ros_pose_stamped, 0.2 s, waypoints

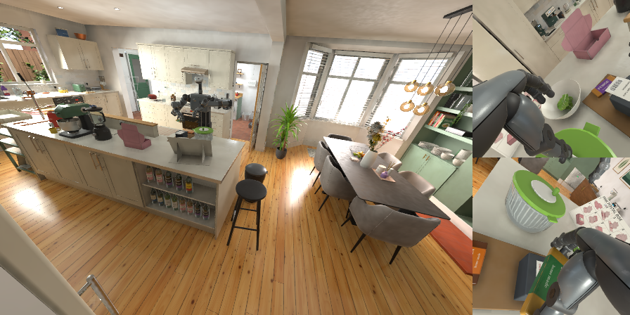R 493 -86 1131, 6 2 -100, 44 90 4, 96, tips 16 -22 118, 30 110 121, 6 109 123, -18 109 119. L 541 179 1232, 17 -7 -98, -92 35 -19, 80, tips 16 2 124, 28 -94 124, 6 -95 124, -17 -95 121. Base. Camera 2381 1130 1790, -86 -18 -48, -25 96 9
right_pose: {position: {x: 0.4930, y: -0.0860, z: 1.1308}, orientation: {x: 0.226, y: 0.974, z: 0.015, w: 0.025}}
right_gripper: {position: 0.0960}
right_thumb: {thumb_x: 0.0161, thumb_y: -0.0217, thumb_z: 0.1178}
right_index: {index_x: 0.0295, index_y: 0.1103, index_z: 0.1215}
right_middle: {middle_x: 0.0056, middle_y: 0.1092, middle_z: 0.1227}
right_ring: {ring_x: -0.0182, ring_y: 0.1092, ring_z: 0.1193}
left_pose: {position: {x: 0.5415, y: 0.1795, z: 1.2318}, orientation: {x: -0.565, y: 0.820, z: -0.080, w: 0.050}}
left_gripper: {position: 0.0796}
left_thumb: {thumb_x: 0.0164, thumb_y: 0.0015, thumb_z: 0.1236}
left_index: {index_x: 0.0279, index_y: -0.0942, index_z: 0.1245}
left_middle: {middle_x: 0.0056, middle_y: -0.0948, middle_z: 0.1241}
left_ring: {ring_x: -0.0169, ring_y: -0.0949, ring_z: 0.1214}
base: {forward: 0.0000, left: 0.0000, turn_left: 0.000}

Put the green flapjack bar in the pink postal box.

right_pose: {position: {x: 0.5098, y: -0.1151, z: 1.1616}, orientation: {x: 0.302, y: 0.953, z: 0.016, w: 0.024}}
right_thumb: {thumb_x: 0.0181, thumb_y: -0.0127, thumb_z: 0.1208}
right_index: {index_x: 0.0286, index_y: 0.1007, index_z: 0.1248}
right_middle: {middle_x: 0.0056, middle_y: 0.1080, middle_z: 0.1225}
right_ring: {ring_x: -0.0183, ring_y: 0.1090, ring_z: 0.1193}
left_pose: {position: {x: 0.5218, y: 0.1475, z: 1.1996}, orientation: {x: -0.598, y: 0.798, z: -0.065, w: 0.039}}
left_gripper: {position: 0.0793}
left_thumb: {thumb_x: 0.0166, thumb_y: 0.0011, thumb_z: 0.1235}
left_index: {index_x: 0.0276, index_y: -0.0945, index_z: 0.1244}
left_middle: {middle_x: 0.0056, middle_y: -0.0950, middle_z: 0.1241}
left_ring: {ring_x: -0.0166, ring_y: -0.0951, ring_z: 0.1213}
